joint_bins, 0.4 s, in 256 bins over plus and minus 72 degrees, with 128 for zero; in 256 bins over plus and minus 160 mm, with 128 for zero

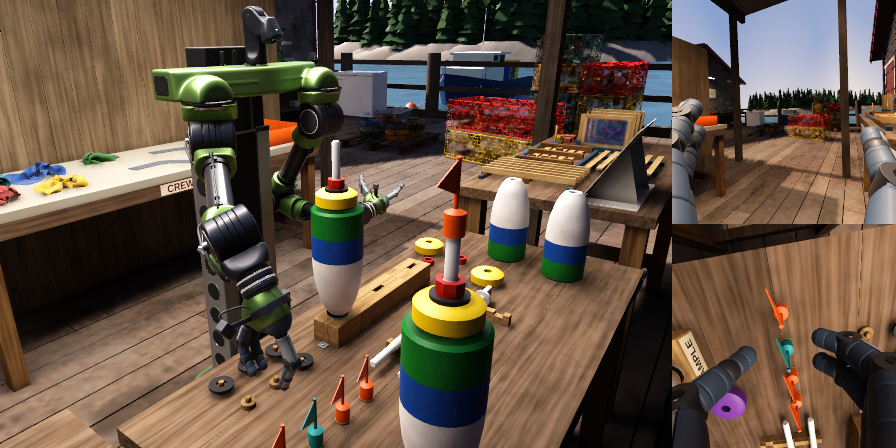R joints 36 56 65 21 -88 152, 672 -598 221, -2 2 -100, -100 4 2, 46, tips 0 -32 146, 12 31 146, -12 32 147. L joints 0 -42 135 -102 -74 160, 178 440 232, -39 84 38, 88 46 -12, 126, tips 0 75 145, 12 -74 147, -12 -74 147. Torso joints 438. Base. Camera 1201 -1069 726, -60 73 -34, 78 63 -1

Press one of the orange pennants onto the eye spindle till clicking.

126 116 124 129 144 122 94 128 128 128 128 128 128 128 128 128 128 128 128 128 128 128 255 128 128 128 128 128 128 128 128 128 128 128 128 128
